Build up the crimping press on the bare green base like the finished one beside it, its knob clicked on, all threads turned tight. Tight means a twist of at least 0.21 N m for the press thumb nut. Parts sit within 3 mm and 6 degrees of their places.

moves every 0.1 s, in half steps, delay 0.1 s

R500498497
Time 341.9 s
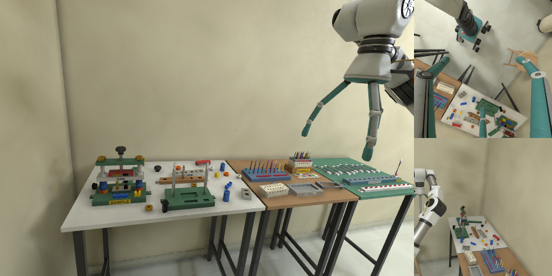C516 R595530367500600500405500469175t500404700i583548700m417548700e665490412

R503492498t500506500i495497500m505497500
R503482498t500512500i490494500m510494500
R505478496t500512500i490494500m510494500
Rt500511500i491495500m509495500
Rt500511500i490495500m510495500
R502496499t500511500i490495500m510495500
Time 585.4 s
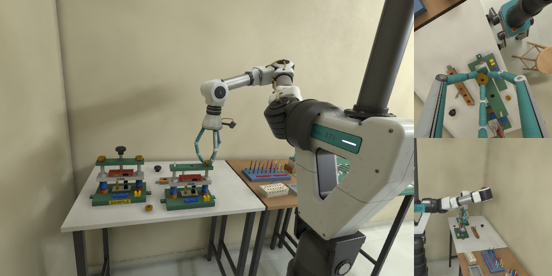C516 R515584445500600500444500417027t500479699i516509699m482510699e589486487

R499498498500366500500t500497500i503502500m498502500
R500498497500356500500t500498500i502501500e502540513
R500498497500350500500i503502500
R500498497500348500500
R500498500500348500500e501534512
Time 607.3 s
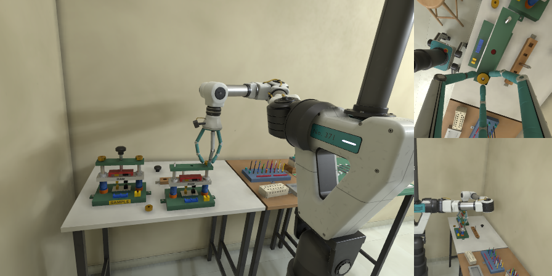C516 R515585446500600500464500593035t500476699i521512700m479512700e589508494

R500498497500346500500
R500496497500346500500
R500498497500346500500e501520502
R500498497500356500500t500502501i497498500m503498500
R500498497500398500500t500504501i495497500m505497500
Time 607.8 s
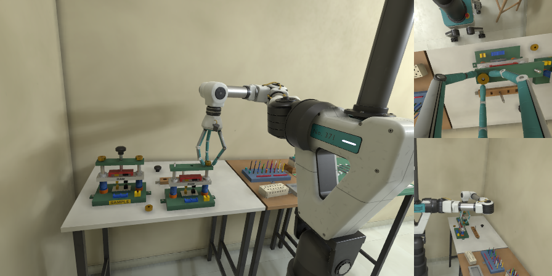C516 R515585446500600500401500516034t500476699i520511700m479512700e589512494

R502498499502450499500t500505500i495497500
R500498497502504499500t500506500i495497500m505497500
R500498497500544500500t500506499i499499499m501500499e504498499
R502498499500588500500t500502500i497498499m503499499
R502498499501624502500t500507497i489495496m510494496e505490496
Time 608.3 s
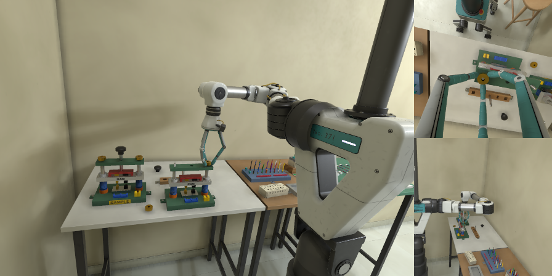C516 R515585446500600500401500515026t500482700i518510700m483511700e589512494

R500498497501646502500t500512496i482491494m516488494
R500498497501656502500t500516494i477489491m519486492e508486497
R500496497500660500500
R500496497500662500500i479489492
R500496497500664500500m518486492e505480496
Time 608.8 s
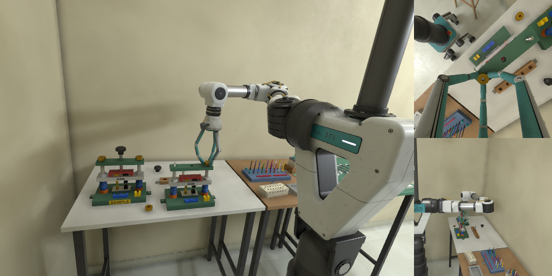C516 R515585446500600500463500593023t500482699i516509700m485510699e589508494

R500496497501664502500
R502496499501664502500e510486497
R502496499501662502500
R502496499500662500500t500511497i486493495m512490495
R500496497500662500500e506476495
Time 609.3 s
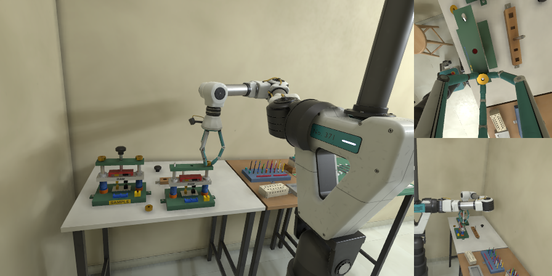C516 R515585446500600500567500575023t500482699i515509700m484509699e589504493

R500496497501664502500
R500496497501664502500m513490495e505476494
R500496497501664502500
R500496497500662500500e506476495
R500496497500662500500
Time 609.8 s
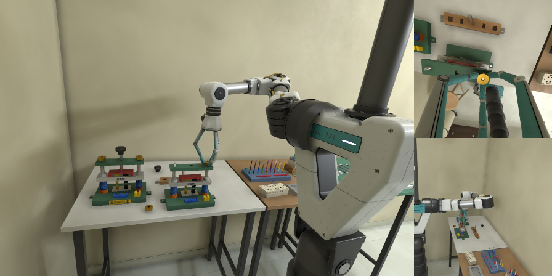C516 R515585446500600500596500473024t500482699i515510700m484509699e589499492

R502496499500662500500
R502496499501664502500e505472489
R502496499501660502500t500512496i484493494m513486494
R503496498500642500500t500514495i480495493m513482493
R502496496500616500500t500515495i477497493m515482493
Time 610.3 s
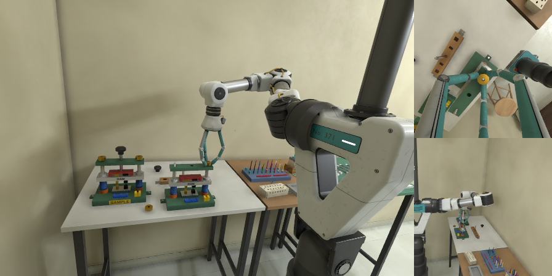C516 R515585446500600500521500402022t500483699i517502699m486512699e589493490

R502496496500584500500i476501493m515478492e501486494
R500496497500558500500i476505494m512476492
R500498497500492500500i476507494m511474492
hold
hold
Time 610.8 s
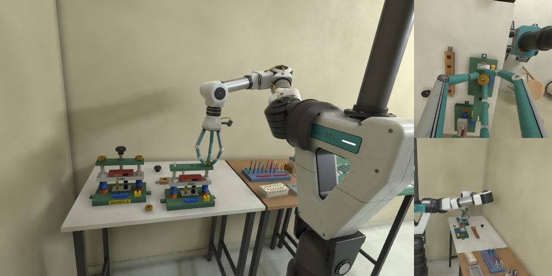C516 R515585446500600500495500400022t500483699i516502699m486513699e589491489

hold
hold
R498498497500506500500t500518494i471505491m519470488
R498498497500516500500t500528488i458500483m531463479
R498498497500522500500t500531486i455498480m535461475
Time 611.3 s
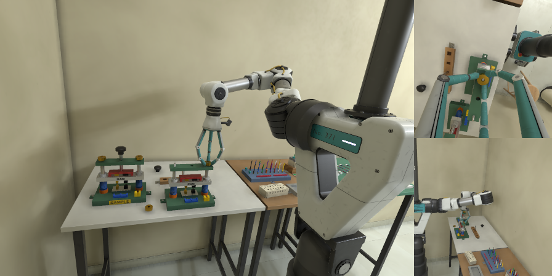C516 R515585446500600500496500400021t500484698i515502699m486512699e589491489

R496498495500526500500i454499480m535459475
R496496495500526500500i454500481m532459477
R496496495501526502500t501530488i454501481m531458477
R496496495501522502500t501530488i454502481
R496496495501518502500t501530488i454503481m531457476
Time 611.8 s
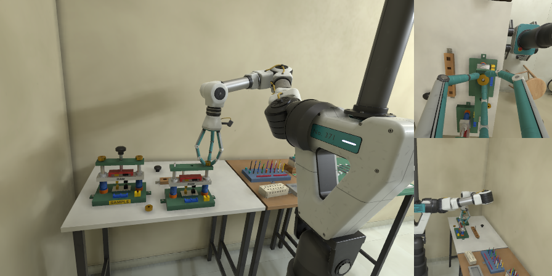C516 R515585446500600500481500402021t500484698i515502699m486512699e589490489

R500498497500500500500t501530488i453504481
Rt501530488i453505481m530456476
hold
Rm530455475
hold
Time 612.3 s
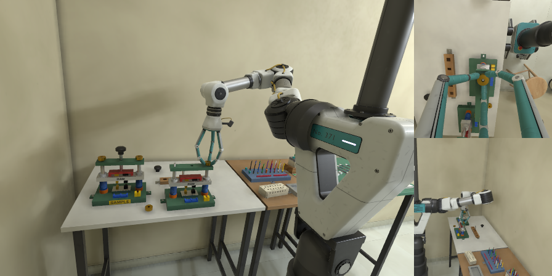C516 R515585446500600500481500402021t500484698i514503699m484512699e590490489

R498498497t501528488i457502482m532458476
Rt500514495i479498493m518482492
Rt500499500i500499500m502502500
Ri501500500m501502500
Rt500499500i501501500m499501500
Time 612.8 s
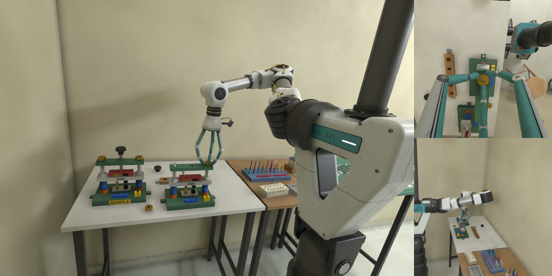C516 R515585446500600500481500402025t500482698i517503699m483513700e589490489

Rt500499500i500502500m498501500
Rt500497500i501503500m497501500
Rt500493501i505508500m496501500
Ri505509500m497500500
Rt500497501i503506500m498499500
hold
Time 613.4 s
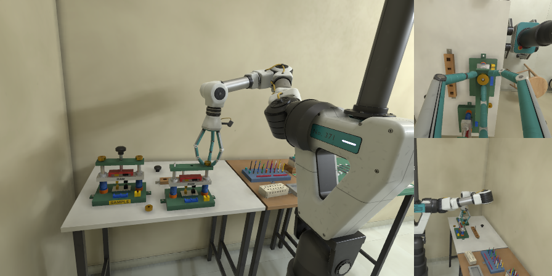C516 R515585446500600500481500402037t500475699i522512699m479514700e589490489

hold
hold
R497476492500496500500t500498500i501501500m499500499
R489458481500490500500
R466458456500470500500m499501500
R443476428500448500500
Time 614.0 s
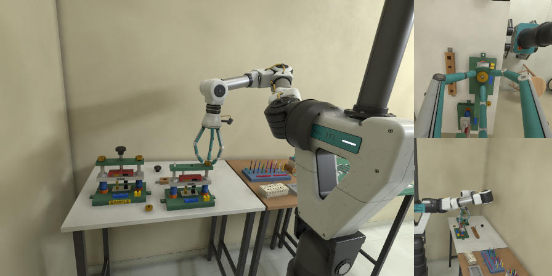C516 R513581443500600500486500401040t500474699i523513699m477513699e587490489

R423496410500428500500e343566532
R415510406500416500500e327588526
R414516412500410500500
R414516422500408500500
R411516431500406500500
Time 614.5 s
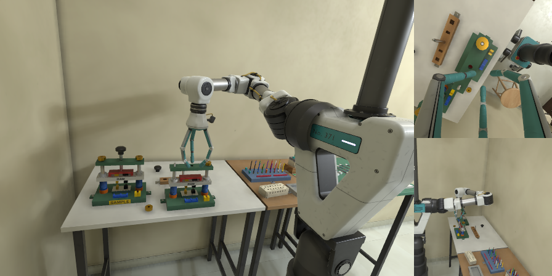C516 R497582427500600500540500408041t500474699i523513699m477514700e554506494

R407516443500406500500
R405516457498406501500
R405518467498406501500
R406524476501406502500
R408534482501406502500
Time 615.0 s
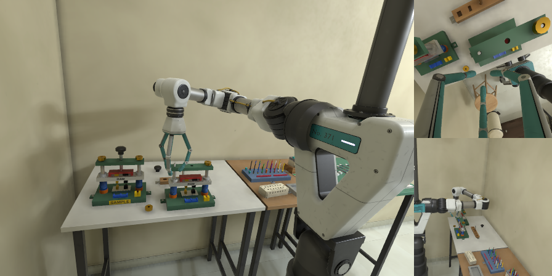C516 R477586419501600500587499452041t500474699i523513699m477514700e530526488

R416552486501406502500
R429570490501406502500
R444590494500406503500
R458604496500408503500
R470612497498412501500
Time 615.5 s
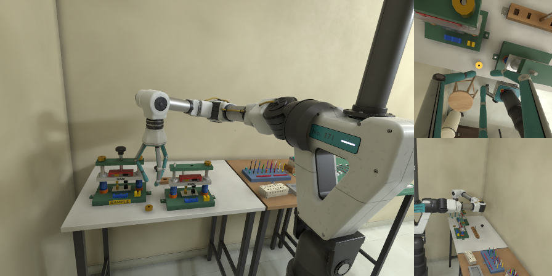C516 R463601417501600500599499514041t500474699i523513699m477514700e521537483

R482612498501420502500
R490598497501438502500
R498576497501456502500e502512499
R502548499498474501500
R502526499
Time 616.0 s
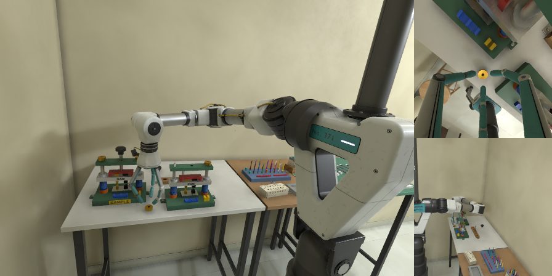C516 R460619417501600501585499552041t500474699i523513699m477514700e521541482

R502512499
hold
hold
hold
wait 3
R504496499
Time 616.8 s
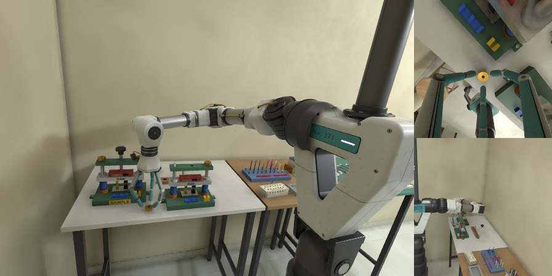C516 R460621417500600500584500554041t500474699i523513699m477514700e521541482

hold
hold
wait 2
R502510499
R504522499
R504528499
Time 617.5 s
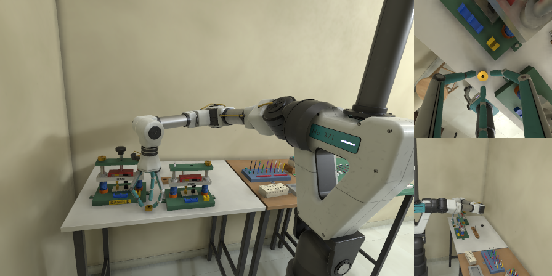C516 R460622417500600500584500554041t500474699i523513699m477514700e521542482

R504522499
R503512498
R503504498501500502500
hold
Rt500502500i498499500m502498500
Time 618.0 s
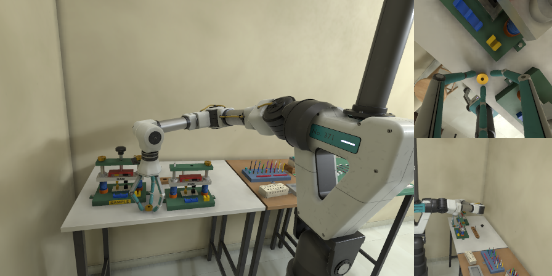C516 R461626417500600500584500554041t500474699i523513699m477514700e521542482

R502498499t500505500i496498500m504497500
Rm504497500
Rt500505500i496498500m505497500
Rt500505500i496498500m505498500
Rt500505500i496498500m505498500
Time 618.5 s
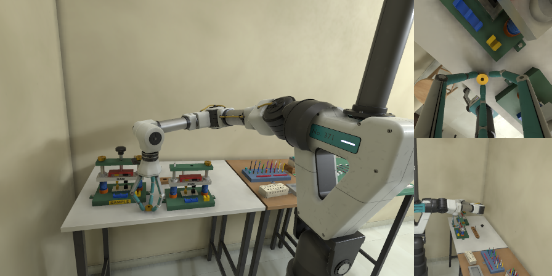C516 R461626417500600500584500554029t500479699i519511699m482510700e521542482

Rt500499500i496498500m500499500
Rt500502500i499499500m502498499
Rt500507498i493496498m508494497
Rt500512497i489493496m515492495
Rt500512496i487493495m515491495
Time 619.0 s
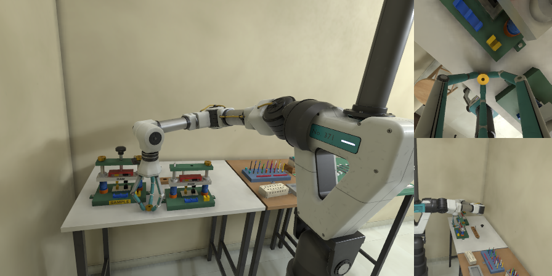C516 R461626417500600500584500554025t500482700i516509700m484510700e521542482

hold
R503498498t500508497i489495496m511492495
hold
hold
R502498499t500508498m512492496
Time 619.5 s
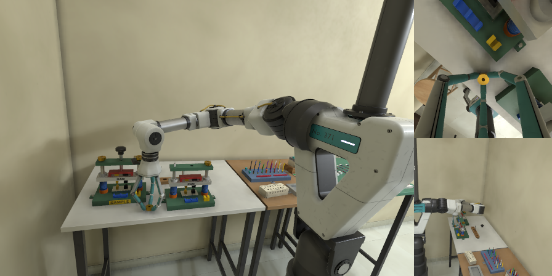C516 R461626417500600500584500554024t500482699i516509699m484510699e521542482

hold
R502498499
hold
hold
R503474498
R503446498
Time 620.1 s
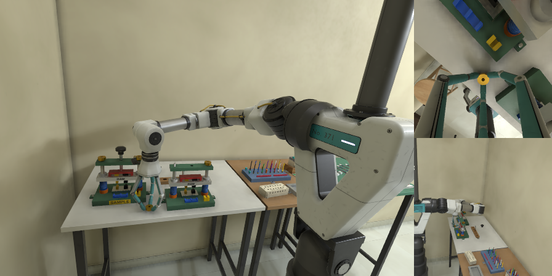C516 R461625417500600500584500554024t500482699i516509699m484510699e521542482

R502406499
R502382499500496500500
R504380499500474500500t500509497i488495496m513491495
R507392500502450499500t500511497i486494496m515490495
R510412503502428499500t500512496i485493495m516489494
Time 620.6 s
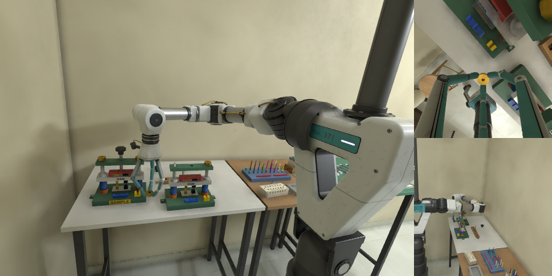C516 R461606417499600500578500563024t500482699i515509699m484510699e521537483

R509426506502416499500m517489494
R513440508500410500500
R517446510499408498500t500511497
R519452513500406500500
R522456516500406500500
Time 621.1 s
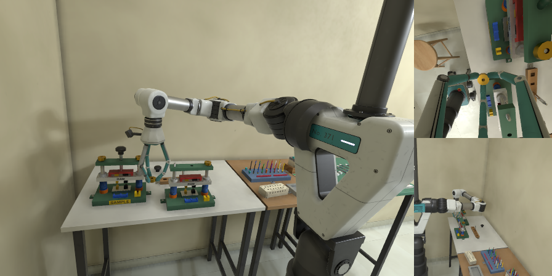C516 R463594419500600500529500596023t500483699i515509699m484510699e522533484

R524462520502406499500
R527464520502406499500
R530468521499406498500
R528470522499406498500
R531472522499406498500
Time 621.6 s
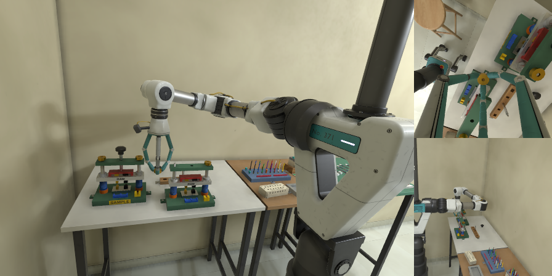C516 R468587424500600500465500594023t500483699i515509699m484510699e528528487

R532472524500406500500
R532472524500406500500
R533470525500406500500
R533470525500406500500
R534468527500406500500
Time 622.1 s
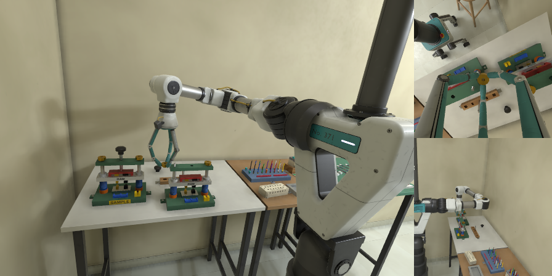C516 R474582429500600500416500554023t500483699i515509699m484510699e536521491

R539468531500406500500e558454515
R541470532499410498500e562452514
R535486529499428498500i485493494m517490494e558458512
R527504520500450500500e545468507
R515516511502472499500
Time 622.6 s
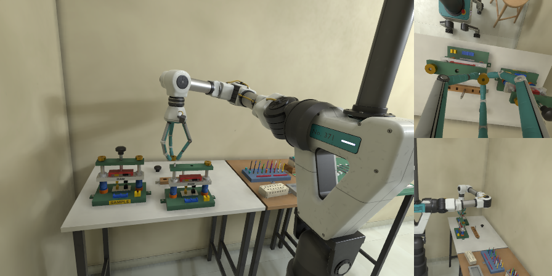C516 R480579435500600500400500502023t500483699i515509699m484510699e547512493

R507514503
R504508499t499509498i487495496m514492495
Rt499507498i490496497m512493496
Rm513493496
hold
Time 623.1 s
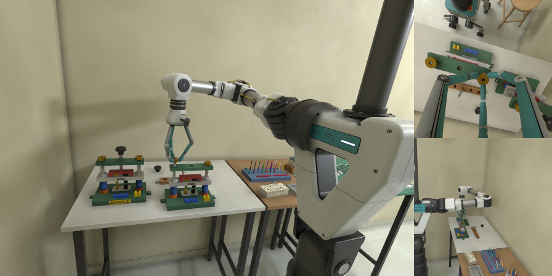C516 R481581436501600500400501496024t500483699i515510699m484510700e547512494

Rm514492495
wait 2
R503498498
R503500498
R503502498
R502502499
R500502497
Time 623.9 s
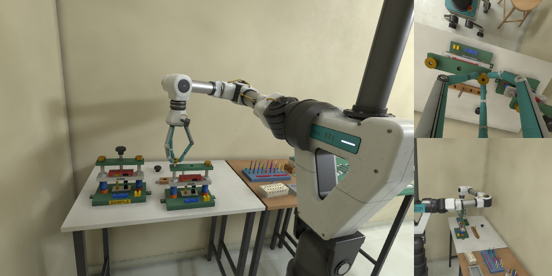C516 R481582436501600500400501496024t500483699i515510699m484510700e548512494

R500504497
R503506498
R503506498
R503508498
R503508498
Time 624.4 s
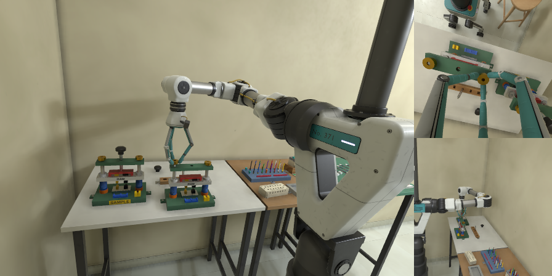C516 R481583436501600500400501496024t500483699i515510699m484510700e547512494

hold
hold
hold
R502500499500516500500t499508498i489495496m515491495
R502498499500534500500t499509498i488495496m516491495
R500498497500558500500t499510497i486494495m517490494
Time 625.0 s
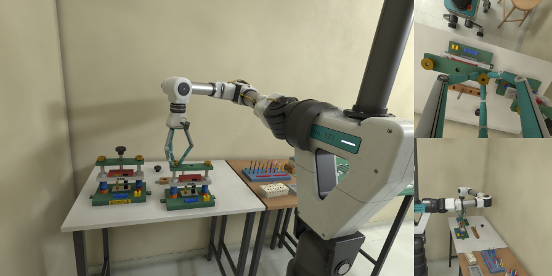C516 R481584436501600500400501503024t500482699i516509699m485510699e548512494

R500500497500578500500t499512496i483494494m518489493
R500500497500606500500t499509497i486496495m515490494
R500498497500632500500t499510497i485496495m516489494
R500498497501650502500t499511497i483495495m517488493
R500498497501658502500t499513496i481494493m519487492
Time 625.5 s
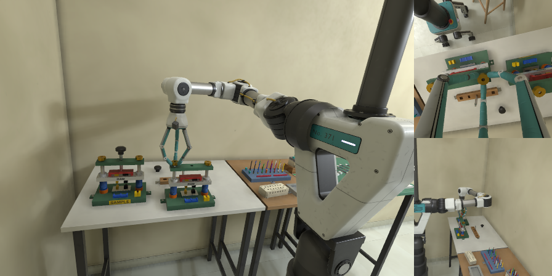C516 R481584435501600500420501560023t500482699i516509699m485510699e548511494

R500498500501662502500t499514496i480493493m520487492e508494501
R500498500500662500500t499511497i484495495m516489494
R500498500498662501500t499509498i487496496m513491495
R500498500500662500500t499509498
R502498499501664502500t499510497i486496496m517489494
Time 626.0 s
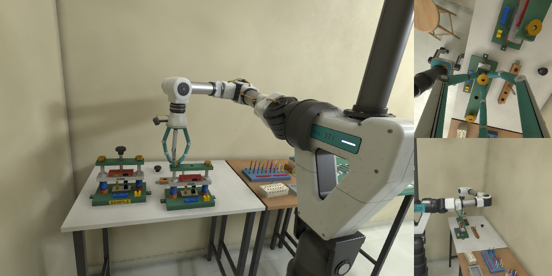C516 R481584436500600499517501598023t500482699i515509699m484510699e548510494

R502500499501664502500t499509497i487497496m516490494
R503500500501664502500t499509497e508494501
R503498500500662500500t499510497i485495495m518488493
R503498500500662500500t499512496i483494494m519487492
R503498500500662500500t499513496i482493494m520487492
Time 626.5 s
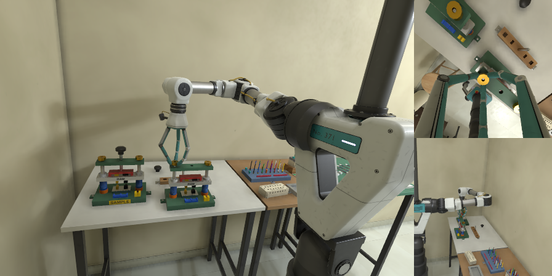C516 R481584436499600500596501528023t500483699i515509699m484510699e549509494

R504498499501664502500t499513496m519488493
R504498499501664502500t499513496i481493493m520487492
R504500499500664500500t499513496
R503498498500662500500t499510497i484495495m517489494
R503498498500662500500t499512496i482494494m519488493e499498498
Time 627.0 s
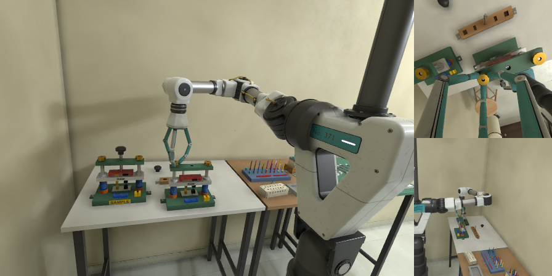C516 R481584436499600501567501426023t500483699i515509698m484510699e549507493

R503498498500662500500t499510497i484495495m517489494
R503498498500664500500t499508498i488496496m514490495
R502498496500656500500t499508498m515489494
R502498496500622500500t499508498m516489494
R502498496500580500500t499508498
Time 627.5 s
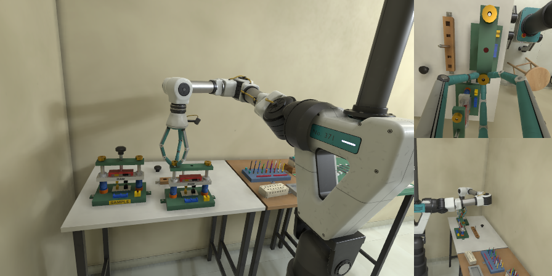C516 R481584436500600501466501406024t500483699i516509699m484510699e548507493

R503498498500542500500
hold
hold
hold
hold
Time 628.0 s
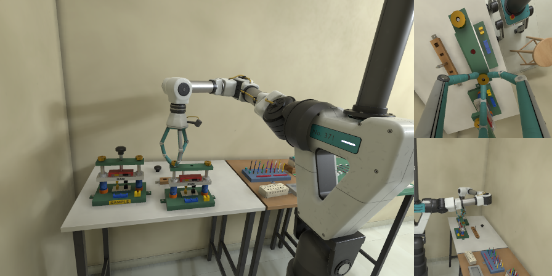C516 R481584436501600501443501418024t500483699i516509699m484510699e548507493

hold
R502500499500498500500t500504499i493499498m508494497
R502500499500492500500t500499500i500500501m500500501
R502498499500478500500i501500500m499500500
R500498497500458500500t500498500i501501500m499501500
R500498497500422500500t500498500i502501499m499501499e505506504
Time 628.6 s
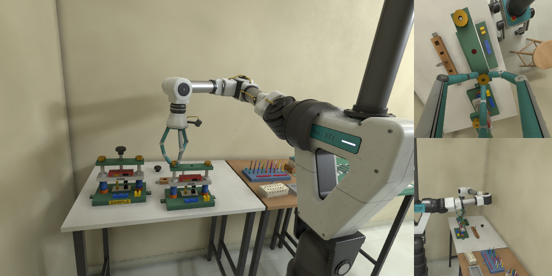C516 R481584436501600501451501413027t500481699i517510699m483511700e548507493

R502498496500388500500t500497500i502501500m498502500
R502496496500364500500i502501500m498502500
R503496498500354500500t500498500m498501500
R500496497500348500500t500498500
R502498499500348500500i501501500
